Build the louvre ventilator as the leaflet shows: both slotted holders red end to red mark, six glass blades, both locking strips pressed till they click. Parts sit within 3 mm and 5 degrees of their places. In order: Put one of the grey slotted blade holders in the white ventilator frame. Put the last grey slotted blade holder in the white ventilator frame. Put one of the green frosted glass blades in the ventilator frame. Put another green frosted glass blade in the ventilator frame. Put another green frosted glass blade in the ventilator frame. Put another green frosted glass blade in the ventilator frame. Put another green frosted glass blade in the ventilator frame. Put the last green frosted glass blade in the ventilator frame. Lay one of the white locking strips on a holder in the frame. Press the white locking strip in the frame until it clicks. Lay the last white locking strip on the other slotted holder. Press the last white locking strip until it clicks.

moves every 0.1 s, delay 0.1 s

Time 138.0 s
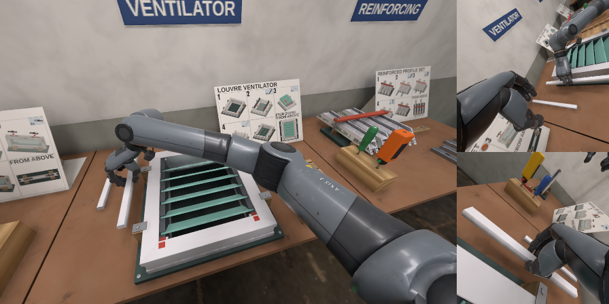C539 R420609348495600503404497472016t516530623i525563624m506563624r487541558e525567321 L364555326509599514446516418042t517483623i526424624m506424625r487460567e374532220

R542476510499500498500e534490509
R546487511
R550496512500499498500
R553502513
R554503513499500498500
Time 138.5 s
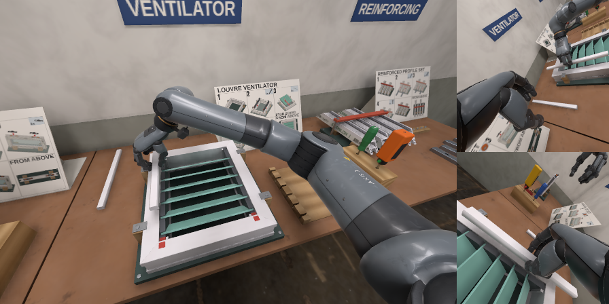C539 R444598353497600503404499472016t516530623i525563624m506563624r487542557e546565325 L364555326509599514446516418042t517483623i526424624m506424625r487460567e374532220

R554504513499500498500
R554505513e541500493
R554505513500500498500
R554504514
R553504513499500498500
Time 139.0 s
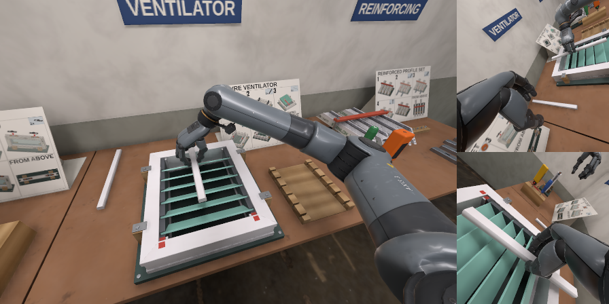C539 R477600360500600504404501472016t516530623i525563624m506563624r487542557e573567320 L364555326509599514446516417042t517483623i526424624m506424625r487460567e373532220

R551505513
R543506511
R534507508500500499500
R521506505
R510504503
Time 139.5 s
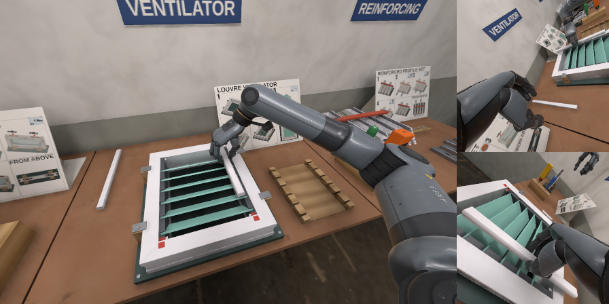C539 R500603366502600503404503472016t516530623i525563624m506563624r487542557e584568315 L364555326509599514446516418042t517483623i526424624m506424625r487460567e373532220

R503502501500500499500
hold
R500500500
R500500500
hold
hold
